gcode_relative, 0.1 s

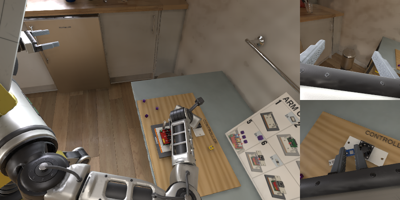R 604 -269 67, 69 8 -72, 12 -99 1, 19. L 339 413 254, 99 -8 -14, -9 -100 -3, 110. Base. Camera 112 -441 726, 49 43 -76, 71 -71 5

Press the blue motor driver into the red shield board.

T1 G91 G1 X-10.1 Y2.8 Z2.4 A-0.1 B-0.2 C3.8 S0.4
